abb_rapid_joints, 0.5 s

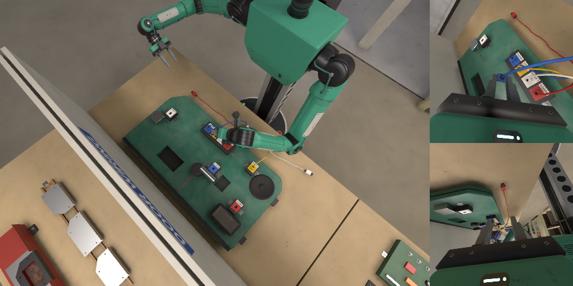R joints -18 60 25 106 -68 97 99, 389 -455 207, -2 75 -67, -100 -1 2, 42. L joints 25 11 -22 116 -123 99 89, 517 27 219, 11 -68 -73, -61 53 -59, 21. Torso joints 718. Base. Camera 788 293 1145, -23 -24 -94, -71 71 0
T_ROB_R: MoveAbsJ [-18.4,59.5,25.1,105.5,-68.4,97.3,99.2], vmax, fine, tool0;
T_ROB_R: g_MoveTo 41.7;
T_ROB_L: MoveAbsJ [25.2,11.4,-21.6,116.1,-123.2,98.8,89.1], vmax, fine, tool0;
T_ROB_L: g_MoveTo 20.7;
Set_torso [717.9];
Set_base [0.0,0.0,0.0];

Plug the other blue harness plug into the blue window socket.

T_ROB_R: MoveAbsJ [-18.4,59.5,25.1,105.5,-68.4,97.3,99.1], vmax, fine, tool0;
T_ROB_L: MoveAbsJ [34.8,18.5,-21.7,100.1,-115.8,99.3,118.3], vmax, fine, tool0;
T_ROB_L: g_MoveTo 0.0;
Set_base [0.1,0.0,0.0];
